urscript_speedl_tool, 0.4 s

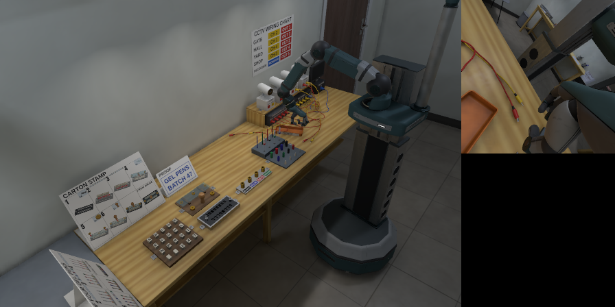R 352 1135 1794, -7 99 -11, 89 2 -45, 16, tips 17 25 107, 17 69 108, 6 44 74. Base. Camera 1243, -4 59 81, 100 6 0

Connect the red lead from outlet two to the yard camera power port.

speedl(in_tool([0.022, 0.112, 0.069, 0.00, 0.01, 0.09]), a=5)
rq_move(212)
set_thumb([0.000, 0.000, 0.000])
set_index([0.000, 0.000, 0.000])
set_middle([0.000, 0.000, 0.000])
set_base([0.000, 0.000, 0.000])
